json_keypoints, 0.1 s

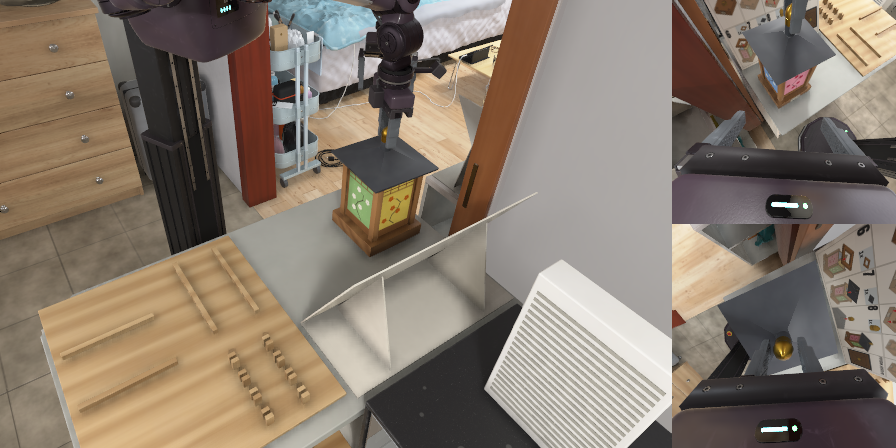R 504 8 260, 0 0 -100, 71 -71 0, 38. L 410 201 267, 29 -58 -76, -90 -44 0, 110. Base. Camera 826 -838 814, -34 66 -67, 87 49 4
{"right": {"points": [504.0, 8.0, 379.5, 483.5, 28.3, 259.4, 524.6, -12.9, 259.6]}, "left": {"points": [376.0, 270.4, 358.4, 352.2, 172.1, 266.7, 468.7, 229.8, 266.8]}, "base": [0.0, 0.0, 0.000]}

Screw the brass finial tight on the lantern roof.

{"right": {"points": [504.6, 8.1, 379.8, 477.6, 18.4, 259.7, 531.7, -3.0, 259.8]}, "left": {"points": [376.2, 270.3, 358.4, 352.4, 172.1, 266.7, 468.9, 229.8, 266.8]}, "base": [0.0, 0.1, 0.000]}
